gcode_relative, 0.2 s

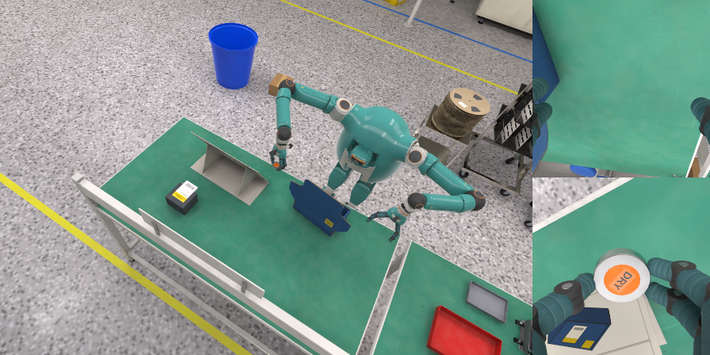R 464 -333 109, 7 0 -100, 24 97 2, 41, tips 0 -29 145, 12 29 146, -12 27 146. L 440 300 152, 33 -17 -93, 6 99 -16, 119, tips 0 69 145, 12 -67 147, -12 -68 147. Base. Camera 1404 208 1464, -50 -31 -81, -64 76 10

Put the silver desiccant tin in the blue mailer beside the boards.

T1 G91 G1 X-4.4 Y55.9 Z6.4 A0.2 B0.2 C2.7 S25.7
T2 G91 G1 X0.0 Y0.0 Z0.0 A0.0 B0.0 C0.0 S119.9
